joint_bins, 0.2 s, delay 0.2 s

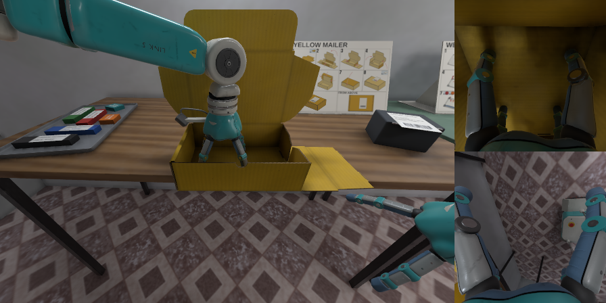R joints 54 72 -97 136 -153 63 149, 310 -292 743, 33 2 -95, -57 80 -18, 126, tips 0 -95 108, 94 0 110, 0 94 109, -94 0 109. L joints 80 18 -85 71 -96 75 116, 477 23 792, 0 0 -100, 68 73 0, 126, tips 0 73 123, 73 0 123, 0 -73 123, -73 0 123. Torso joints 418. Base. Head 2 34. Camera 164 3 1029, 83 3 -56, 3 -100 0

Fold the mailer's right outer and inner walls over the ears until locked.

137 124 125 117 137 121 125 255 128 128 128 128 128 128 128 128 128 128 128 128 128 128 128 128 128 128 128 238 128 128 128 128 128 128 128 128 128 128 128 128 128 128 128 128 128 128
